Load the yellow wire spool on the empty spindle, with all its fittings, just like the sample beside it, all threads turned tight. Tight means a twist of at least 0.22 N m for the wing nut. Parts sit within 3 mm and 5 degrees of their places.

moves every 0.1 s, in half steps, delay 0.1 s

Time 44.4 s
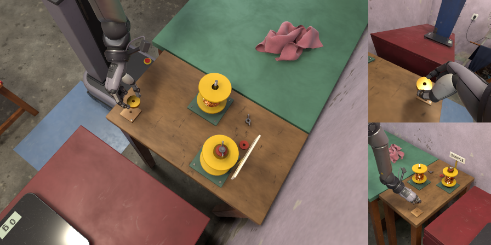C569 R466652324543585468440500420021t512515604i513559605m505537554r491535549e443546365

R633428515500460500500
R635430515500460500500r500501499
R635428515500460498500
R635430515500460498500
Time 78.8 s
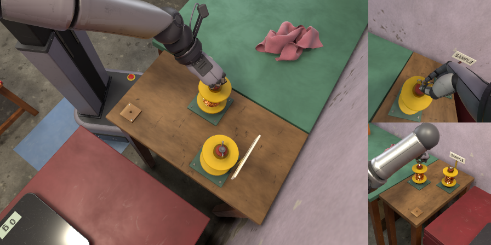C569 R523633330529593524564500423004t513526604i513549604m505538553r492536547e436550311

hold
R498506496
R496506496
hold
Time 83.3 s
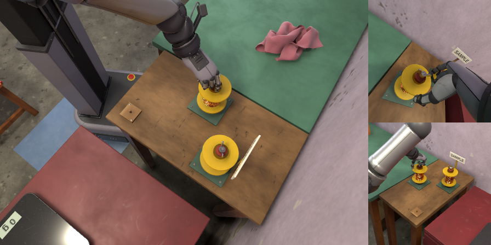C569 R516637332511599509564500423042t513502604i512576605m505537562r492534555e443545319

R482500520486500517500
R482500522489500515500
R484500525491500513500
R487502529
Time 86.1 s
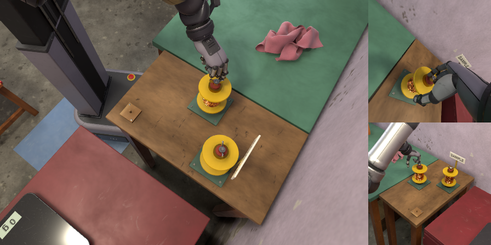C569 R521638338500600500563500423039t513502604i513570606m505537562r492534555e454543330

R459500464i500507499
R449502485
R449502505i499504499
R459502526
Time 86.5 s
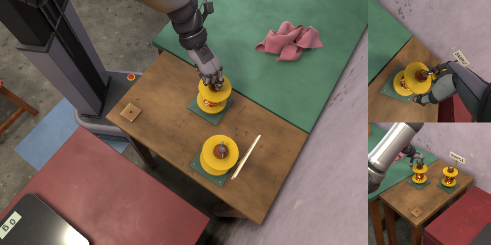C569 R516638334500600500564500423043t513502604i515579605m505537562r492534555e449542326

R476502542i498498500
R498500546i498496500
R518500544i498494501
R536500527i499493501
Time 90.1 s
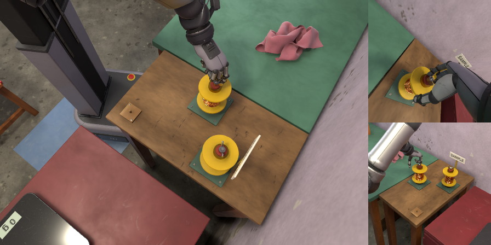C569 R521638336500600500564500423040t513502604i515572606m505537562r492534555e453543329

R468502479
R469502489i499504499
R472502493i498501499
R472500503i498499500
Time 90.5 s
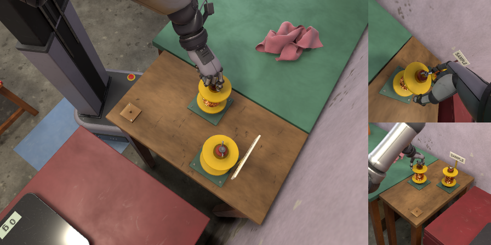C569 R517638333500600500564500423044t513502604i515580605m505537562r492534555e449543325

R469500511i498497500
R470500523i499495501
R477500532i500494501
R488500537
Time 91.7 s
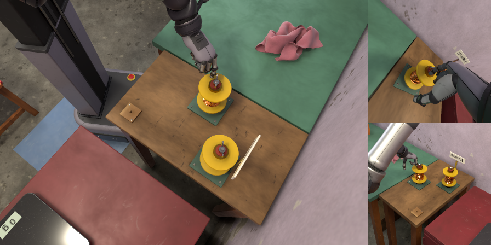C569 R514638343500600500563500423042t513502604i512576606m505537562r492534555e452541330

hold
R509500493
R519502488
R523502486
R521502488i501501500
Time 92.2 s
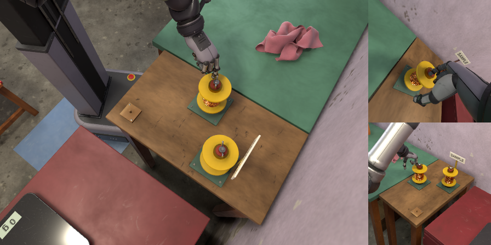C569 R516638343500600500563500423041t513502604i512574606m505537562r492534555e452542330

R517502488i501503499
R513502489i501504499
Ri501506499
hold
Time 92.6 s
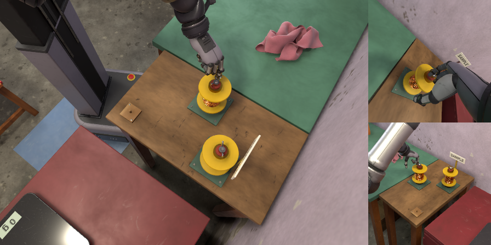C569 R519638341500600500563500422039t513502604i512571605m505537562r492534555e453543330

R503502494i502509499
Ri502510499
Ri502510499
Ri502511499
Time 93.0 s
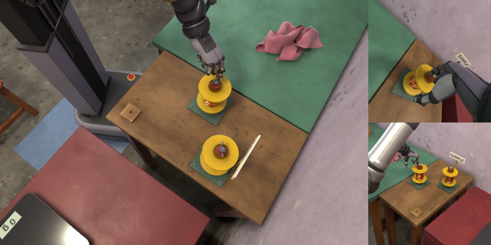C569 R519638341500600500563500423040t513502604i513573605m505537562r492534555e453543330

hold
Ri501511499
hold
hold
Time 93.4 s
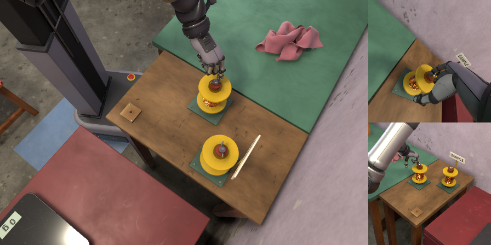C569 R519638341500600500563500423042t513502604i513576606m505537562r492534555e453543330

R502502496
R504502498
R509502493i500508498
R514502483
R513502469
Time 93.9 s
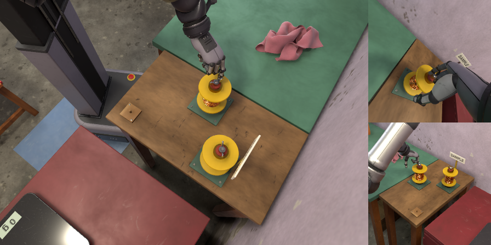C569 R519638342500600500563500423042t513502604i513577606m505537562r492534555e454543330

R510502459
R502504456
R494504455i500512497
R486506457i499515497
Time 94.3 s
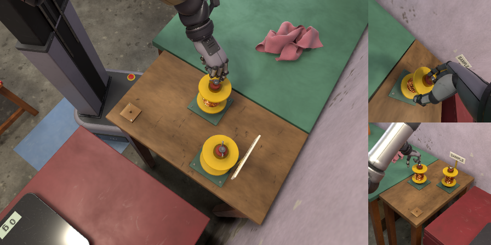C569 R521638339500600500564500423039t513502604i514571606m505537562r492534555e453544329

R480506460i498518496
R479506464i497521496
R479506466i495522495
Ri493523495
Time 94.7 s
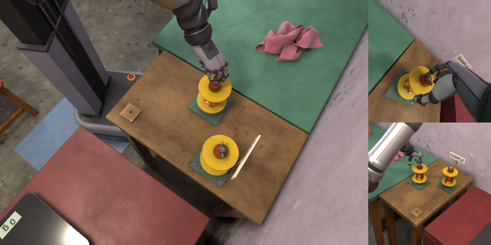C569 R520638336501600500565500424038t513502604i518569606m505537562r492534555e451544326

Ri490523495
Ri488524495
Ri487524494
Ri486523493
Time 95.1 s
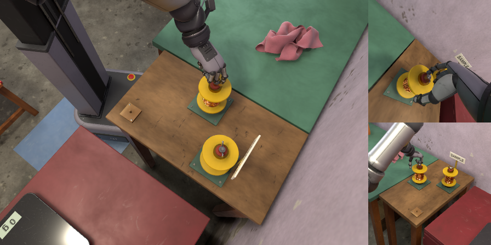C569 R519638336501600501566500425040t513502604i520573606m505537562r492534555e450543325

Ri485522492
R490504473i484522492
R493504485i483522491
R494498495i482522491
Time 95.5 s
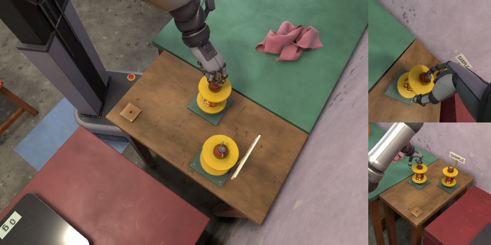C569 R519638336501600501567501425041t513502604i518575606m505537562r492534555e450544325

R496480500i482521491
R492454497i483520491
R472420497i483518491
R446398501i485514492
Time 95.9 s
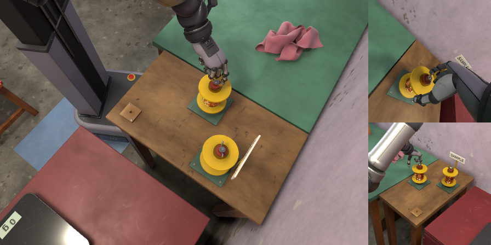C569 R520635338500600502566501425046t513502604i512584604m505537562r492534555e450543327

R420396515i497497500
R414408522i503483505
R420428523i504482506
R432448516i504487503
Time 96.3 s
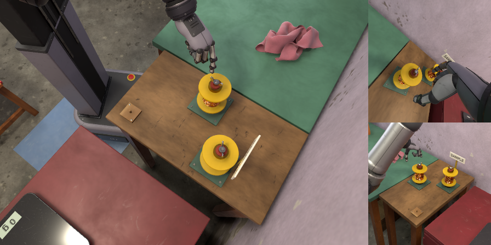C569 R509619339501600500564500423046t513502604i509585603m505537562r492534555e437536326

R453468508
Ri501498501
R488494499
hold
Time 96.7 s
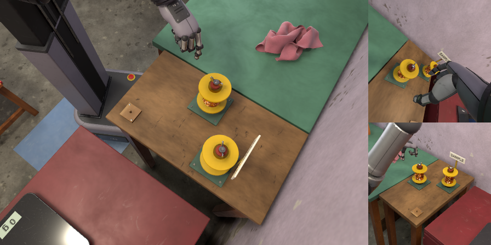C569 R502614341500600500563500423042t513502604i512577605m505537562r492534555e427533325

hold
hold
hold
hold
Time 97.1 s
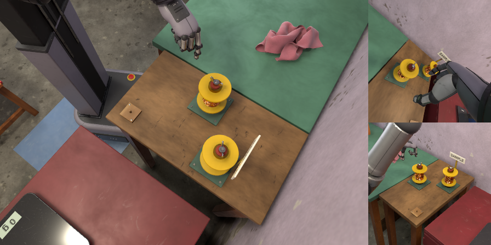C569 R502614341500600500563500423042t513502604i512577606m505537562r492534555e427533325

hold
hold
hold
hold
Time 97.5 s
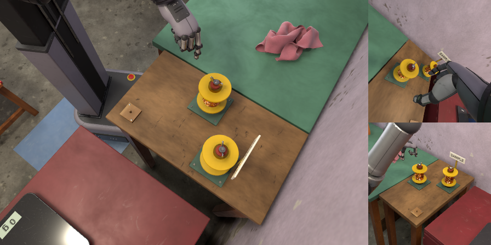C569 R502614341500600500563500423042t513502604i512577606m505537562r492534555e427533325

done
